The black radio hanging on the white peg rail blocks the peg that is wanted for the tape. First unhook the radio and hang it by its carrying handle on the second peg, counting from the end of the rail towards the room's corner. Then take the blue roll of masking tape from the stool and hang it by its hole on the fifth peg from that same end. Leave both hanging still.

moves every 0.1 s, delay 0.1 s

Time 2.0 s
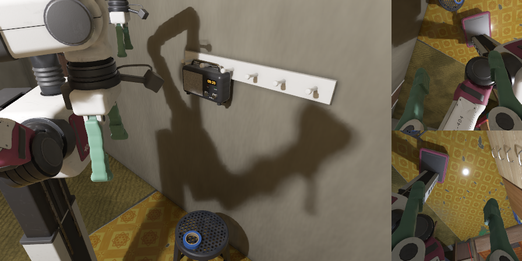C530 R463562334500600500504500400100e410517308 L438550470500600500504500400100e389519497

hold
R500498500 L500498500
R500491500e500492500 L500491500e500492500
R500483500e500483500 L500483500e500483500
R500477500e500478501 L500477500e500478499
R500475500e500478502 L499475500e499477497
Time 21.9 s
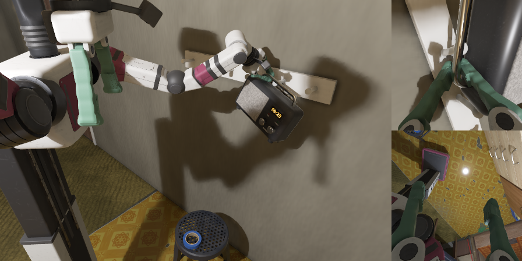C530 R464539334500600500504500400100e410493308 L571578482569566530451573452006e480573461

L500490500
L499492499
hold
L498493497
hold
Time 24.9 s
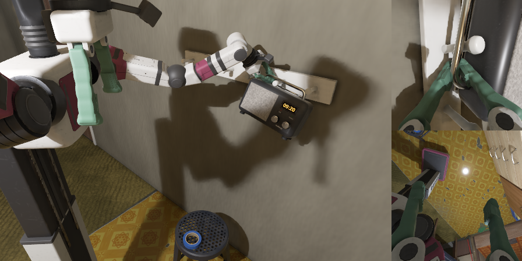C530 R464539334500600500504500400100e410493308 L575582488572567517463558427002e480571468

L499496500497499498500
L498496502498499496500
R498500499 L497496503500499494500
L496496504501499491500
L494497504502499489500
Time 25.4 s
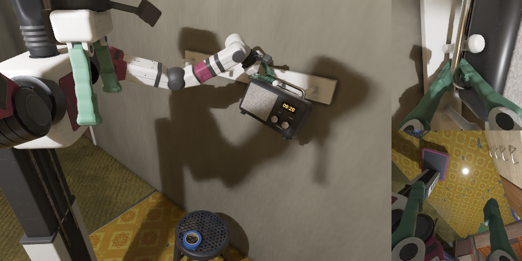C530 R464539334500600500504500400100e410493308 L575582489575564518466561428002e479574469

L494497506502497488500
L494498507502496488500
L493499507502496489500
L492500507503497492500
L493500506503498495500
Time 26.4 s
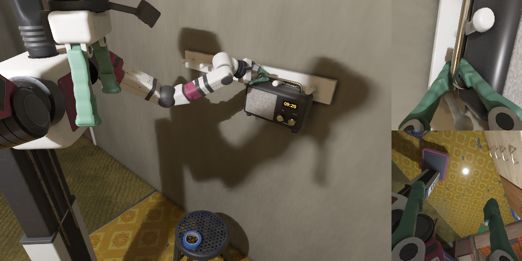C530 R464539334500600500504500400100e410493308 L572582495588535532493576436002e470591470

R498499500 L498501502501500501500
hold
L498501501501500500510
L498501501504500501503
L498500500507501501500
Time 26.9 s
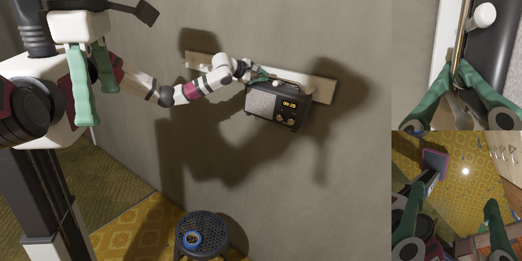C530 R464539334500600500504500400100e410493308 L571582496588535532493576436002e469591470

L498499499513502502500
L498498497516503502511
R500500500 L497496497516503501500
L496496497515502501500
L495497497513501501500
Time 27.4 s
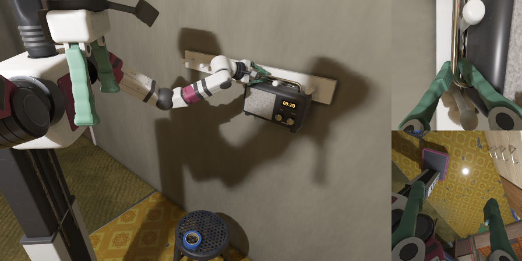C530 R464539334500600500504500400100e410493308 L570581495589528536490589454009e468594469

L494497496511501500510
L492497494507501500500
L490498493
L487497493
L486497492
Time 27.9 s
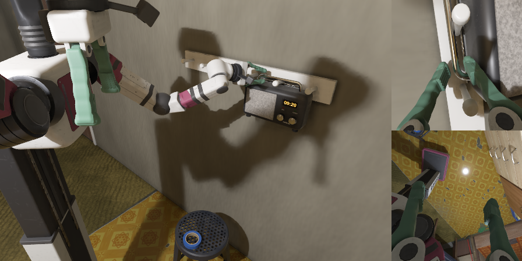C530 R464539334500600500504500400100e410493308 L566579492589523539489595470024e465598466

L481497488
L477496486
L480496488
L485496491
L493498495
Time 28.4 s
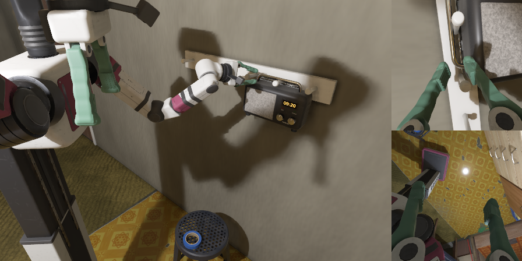C530 R464539334500600500504500400100e410493309 L556577486589523539489595470024e461603461

R500500500 L499500499500500500500
hold
hold
L493504496499501500522
L484508492498501500500
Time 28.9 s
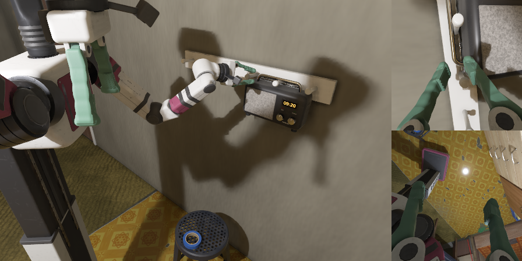C530 R464539334500600500504500400100e410493308 L554577485589523539489595470024e460604460

L473514487495501501500
L462521485493502502500
L455530488489501503500
L454539494485499505500
L466550503482497509500
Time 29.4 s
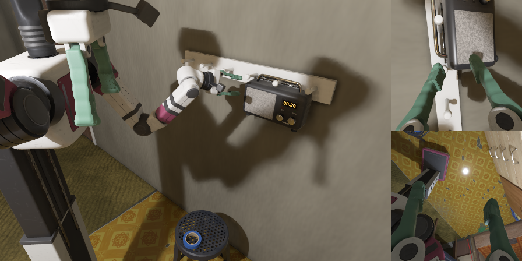C530 R463539334500600500504500400100e410493308 L538587479589529534486590459046e447613452

L481560510481495513500
L492566515482493515500
L494567516483492516500
L488564510483490515500
L480562500484489513500
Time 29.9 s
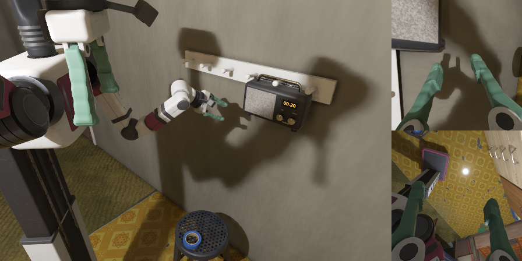C530 R463539334500600500504500400100e410493308 L527619484576558528474567431046e435619457

L473558488485489511500
L470555480485490511500
L470555477485490511500
L473557479486490512500
L476560485486489513500
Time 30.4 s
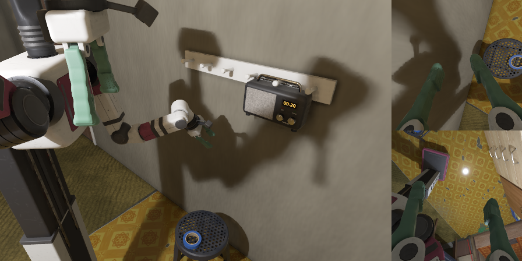C530 R463539334500600500504500400100e410493308 L513651478555581521479538410046e426622452

L476562489486488514500
L474560489487488514500
L472555487488488512500
L472546483489489510500
L475536481491491508500
